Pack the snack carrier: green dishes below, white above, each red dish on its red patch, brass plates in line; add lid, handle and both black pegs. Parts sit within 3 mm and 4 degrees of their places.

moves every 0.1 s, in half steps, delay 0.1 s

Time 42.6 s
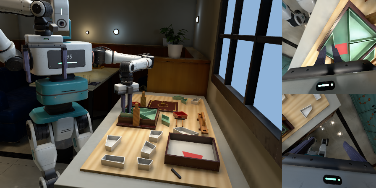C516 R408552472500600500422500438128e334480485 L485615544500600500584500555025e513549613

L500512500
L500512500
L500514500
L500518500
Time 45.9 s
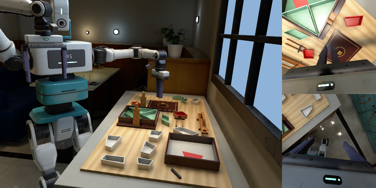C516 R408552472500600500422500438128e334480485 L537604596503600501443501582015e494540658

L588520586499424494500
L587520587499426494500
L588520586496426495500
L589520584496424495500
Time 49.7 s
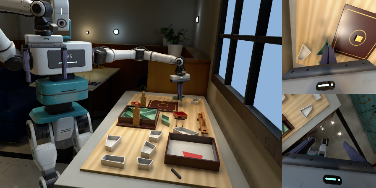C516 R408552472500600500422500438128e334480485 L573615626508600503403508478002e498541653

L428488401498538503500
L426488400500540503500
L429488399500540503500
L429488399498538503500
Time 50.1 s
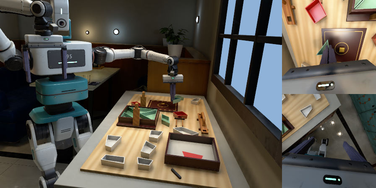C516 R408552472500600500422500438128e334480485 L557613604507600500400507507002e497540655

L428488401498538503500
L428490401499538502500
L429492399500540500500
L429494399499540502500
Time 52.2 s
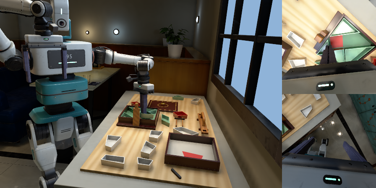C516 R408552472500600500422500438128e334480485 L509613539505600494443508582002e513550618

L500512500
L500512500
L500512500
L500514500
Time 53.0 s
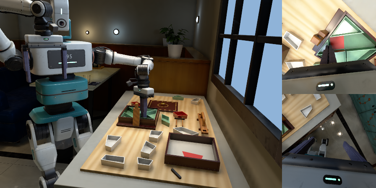C516 R408552472500600500422500438128e334480485 L509619539505600493443508582002e512552618

L500512500500500500511
L500508500
L500504500
hold
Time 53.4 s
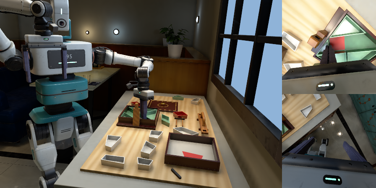C516 R408552472500600500422500438128e334480485 L509622539505600494443508582002e512553618

hold
hold
hold
L500484500
L500468500
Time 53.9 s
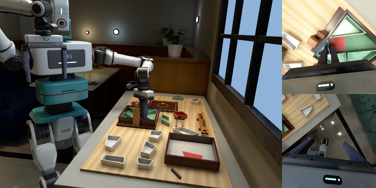C516 R408552472500600500422500438128e334480485 L509622539505600494443508582013e512553618

L502458504500498500500
L507458513500492500500
L518468532499482502500
L531480555500470503503
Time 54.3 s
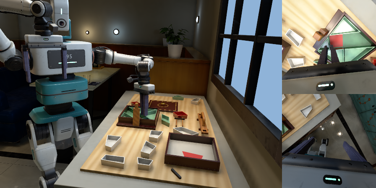C516 R408552472500600500422500438128e334480485 L511613541505600493439508579013e512551619

L543492582502456504500
L554498597502446504500
L557500605502442504500
L561498608500440503500
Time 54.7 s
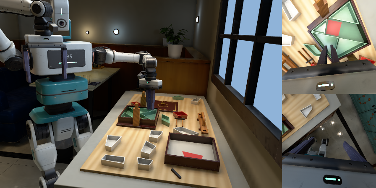C516 R408552472500600500422500438128e334480485 L521611559504600496415506553016e509547634

L561498608500440503500
L561500608503440502500
L559504609503440502500
L559504607502440501500
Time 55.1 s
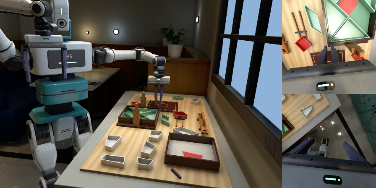C516 R408552472500600500422500438128e334480485 L534611583503600498401503509016e500542651

L559504607503440500500
L561506608503440500500
L559506609503440500500e479494524
L561504608503440500500e486500515
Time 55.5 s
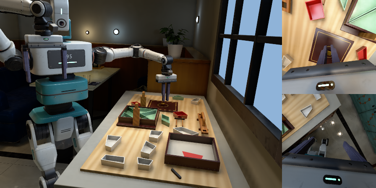C516 R408552472500600500422500438128e334480485 L548612607502600501407503464016e493537659

L559504607503442500500e495502506
L559506607504442498500
L561506608505440496500
L561506608505440496500
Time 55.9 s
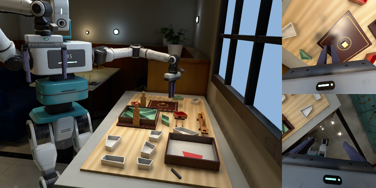C516 R408552472500600500422500438128e334480485 L561613631501600503433503426016e492538661

L560506602504444495500
L556506594504448495500
L545506578502456497500
L533510559504468498500
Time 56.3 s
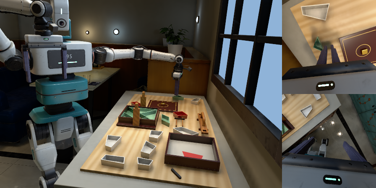C516 R408552472500600500422500438128e334480485 L573614653501600506469506405016e497540655

L523516536504480498500
L514518518502490497500
L507512508501496498500
hold
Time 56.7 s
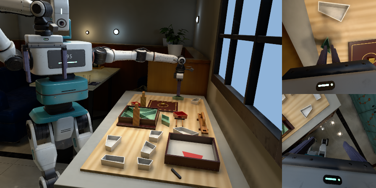C516 R408552472500600500422500438128e334480485 L577617661501600507483507402016e501543649

hold
hold
hold
L503510500
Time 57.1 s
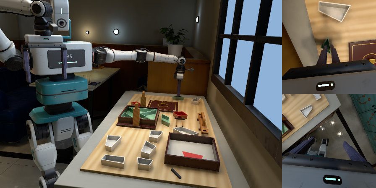C516 R408552472500600500422500438128e334480485 L577618660501600507483507402016e502543648

L504520498503500500500
L501526498
L501526498
L500520500
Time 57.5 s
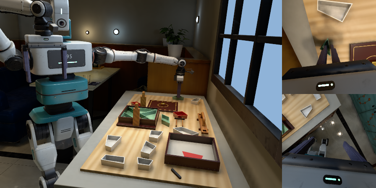C516 R408552472500600500422500438128e334480485 L578622660502600508483508402016e502545647

L500514500500500500484
L500510500
L500506500
hold
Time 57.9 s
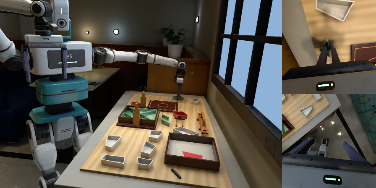C516 R408552472500600500422500438128e334480485 L578625660501600508483508402016e503546646

hold
hold
hold
hold
L500486500
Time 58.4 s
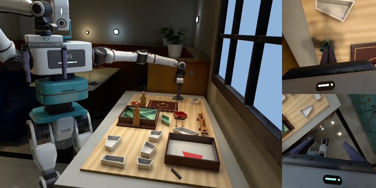C516 R408552472500600500422500438128e334480485 L578625660501600508483508402002e503546646

L498472499500502500500
L492462491500504500500
L485460481500508500500
L468462460499518502500
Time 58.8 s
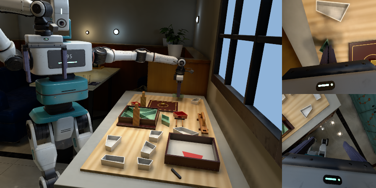C516 R408552472500600500422500438128e334480485 L577619659502600508481509402002e501544649

L448466440498528503500
L433466423498534503500
L428466414496536502500e453482547
L426466410496538502500
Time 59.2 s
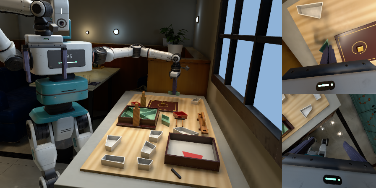C516 R408552472500600500422500438128e334480485 L565611645503600508460508409002e493537660

L426464410498540503500
L425464411499540504500
L425464411498540503500
L426464410498540503500
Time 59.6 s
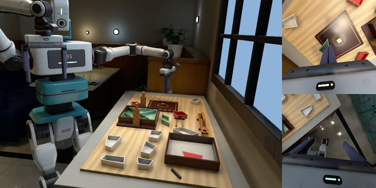C516 R408552472500600500422500438128e334480485 L549603625504600506435507425002e486534666

L424464408498540503500
L424466408499540502500e512510491
L426464410499540502500e523518483
L427464408499540502500
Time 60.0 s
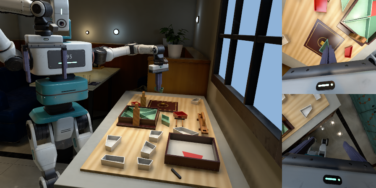C516 R408553472500600500422500438128e334480485 L532595606506600504415507448002e486534666

L427464408499540502500
L424468408499540502500
L426474407499540502500
L427490411500538500500
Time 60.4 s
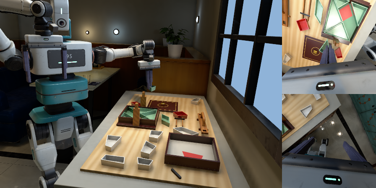C516 R408552472500600500422500438128e334479485 L516588586507600501403507475002e494538658

L431508416500536500500
L441538426499532502500
L449564438499528502500
L455578447500524500500
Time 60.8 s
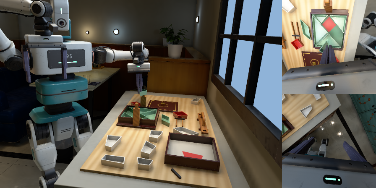C516 R408552472500600500422500438128e334479485 L502592569507600500400507501002e505542643

L461578452498522499500
L471566465498516499500
L482550478498510499500
L490536487
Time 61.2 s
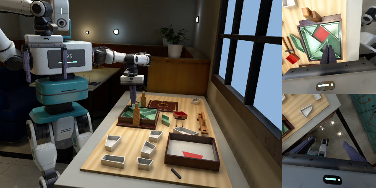C516 R408552472500600500422500438128e334479485 L494608560508600499402508516002e509549633

L495524494499502502500
L498512499
L500504500
hold
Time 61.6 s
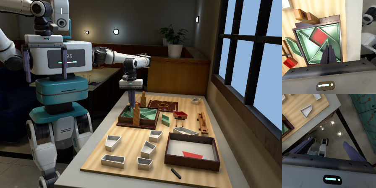C516 R408552472500600500422500438128e334479485 L493613558507600498402508517002e509551631

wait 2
L502504501
L503510500501498498500
L502512501
L500512500
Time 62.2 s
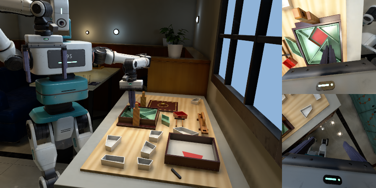C516 R408552472500600500422500438128e334479485 L493614558508600499402508517002e509551631

L500512500
L500512500
L500512500
L500512500
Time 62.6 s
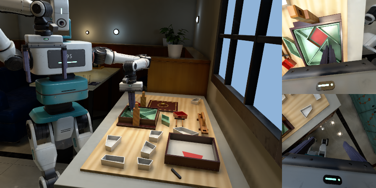C516 R408552472500600500422500438128e334479485 L493617558508600499402508517002e509552631

L500516500
L500518500
L500516500
L500512500500500500511
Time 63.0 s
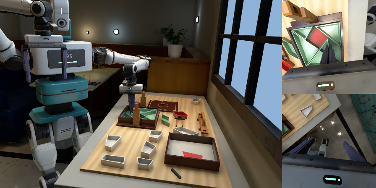C516 R408552472500600500422500438128e334479485 L493620558508600499402508517002e509553631

L500508500
L498504499
hold
hold
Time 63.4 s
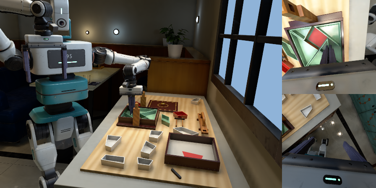C516 R408552472500600500422500438128e334479485 L493622558508600499402508516002e509554631

hold
hold
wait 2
L502484501
L503468500
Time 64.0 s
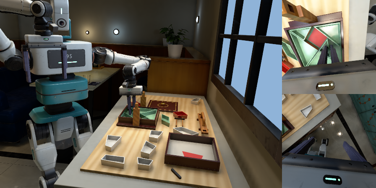C516 R408552472500600500422500438128e334479485 L493622558508600499402508517013e509554631

L509460502500498500500
L520458503499496502500
L548470507500490503500
L576484513500484503506
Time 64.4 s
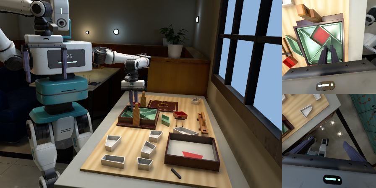C516 R408552472500600500422500438128e334479485 L497613559507600499401508514013e509551632

L601492517499480502500
L615494518498478503500
L622496519499476504500
L624496520500476503500e505496491
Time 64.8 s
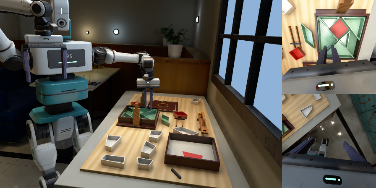C516 R408552472500600500422500438128e334479485 L519611563504600499400504498019e507548638

L622500519500476503500e508496483
L622506519499476502500
L618512518500476500500
L609516516500478500500
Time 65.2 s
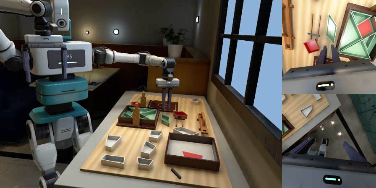C516 R408552472500600500422500438128e334480485 L546612567501600499402501480019e509548634

L589518513500482500500
L568518510501488498500
L545518504501492498500
L524520501
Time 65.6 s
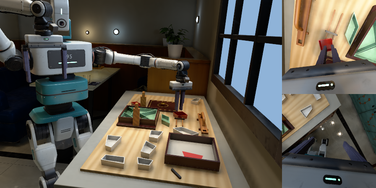C516 R408552472500600500422500438128e334480485 L564615570499600500405499468019e511550624

L510514500
L503504502501500498500
L500500500
hold
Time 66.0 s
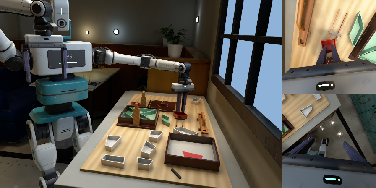C516 R408552472500600500422500438128e334480485 L566618570500600500406500467019e512551622

hold
hold
L500510500
L500520497
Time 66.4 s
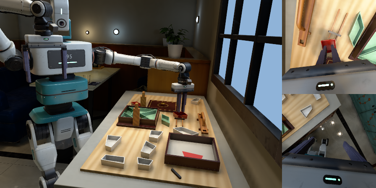C516 R408552472500600500422500438128e334480485 L566618570500600500406500467019e512551622

L500526497500498500500
L500526500
L500520500
L500516500498500499529
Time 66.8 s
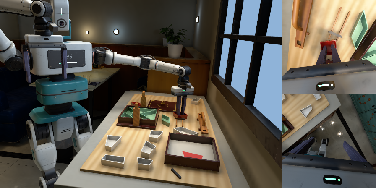C516 R408552472500600500422500438128e334480485 L566623570500600500406500466019e512553621

L500510500
L500504500
hold
L500502500
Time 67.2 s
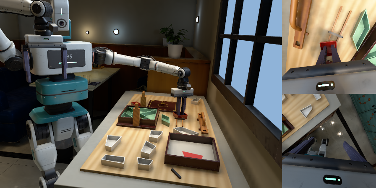C516 R408552472500600500422500438128e334480485 L566625570500600500406500466024e511554622

hold
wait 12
L500498500
L500486500
L498472499
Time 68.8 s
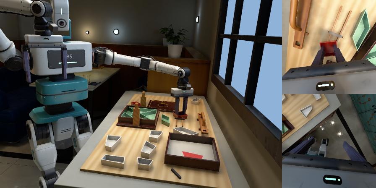C516 R408552472500600500422500438128e334480485 L566625570500600500406500466038e511554622

L492462497
L481458492500498500500
L454460482500494500500
L426464471502490501500
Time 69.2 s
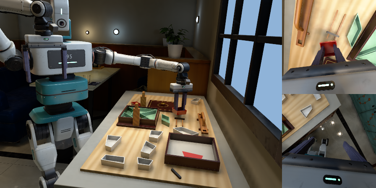C516 R408552472500600500422500438128e334480485 L563617568501600499406500465038e511551623

L406468465502488501500
L395472459500488500500
L391484458499486502500
L388492456500486503500
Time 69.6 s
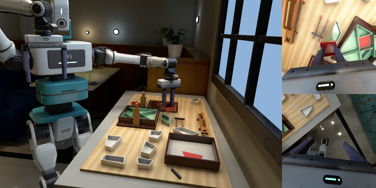C516 R408552472500600500422500438128e334480485 L542610560501600500410501457038e510550628

L386498454500486503500
L388500456500486503500
L397500460500488503500e506506472
L409500464499490502500e506506469
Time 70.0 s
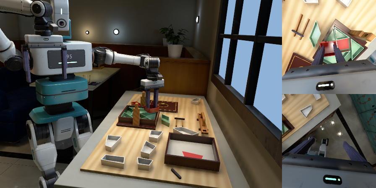C516 R408552472500600500422500438128e334480485 L517609551501600500415501447038e511551626

L429504470499492502500e505506474
L450510479500494503500
L471516488500496503500
L484518495
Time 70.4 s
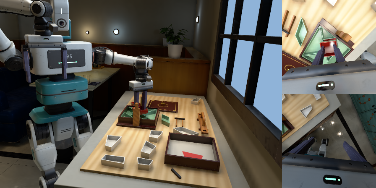C516 R408552472500600500422500438128e334480485 L503611545500600500418500443038e512552620

L494510498
L498502499500500500500
L500500500
hold
hold
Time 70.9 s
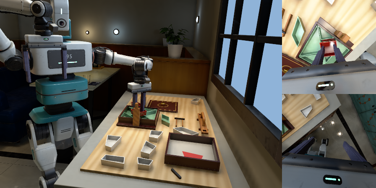C516 R408552472500600500422500438128e334480485 L502613545500600500418500442038e512554619

hold
L500510500
L500520500500498500500
L501524498
L501524498
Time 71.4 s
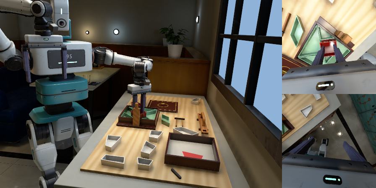C516 R408552472500600500422500438128e334480485 L502616545500600500419500442038e512554619

L500522500
L500520500
L500516500
L500512500498500499490
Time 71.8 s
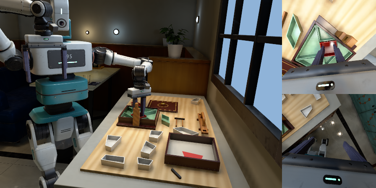C516 R408552472500600500422500438128e334480485 L502621545500600500419500442038e511556619

L500508500
hold
L500502500
hold
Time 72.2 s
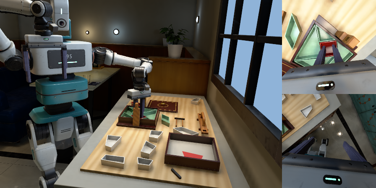C516 R408552472500600500422500438128e334480485 L502622545500600500419500442028e511556620

hold
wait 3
L500486500
L500470500
L500456500
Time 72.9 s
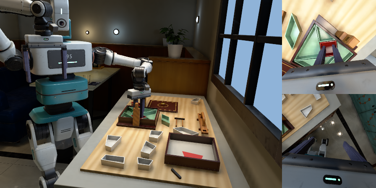C516 R408552472500600500422500438128e334480485 L502621545500600500419500442028e511556620

L500446500
L500426500
L500408500
L500406500
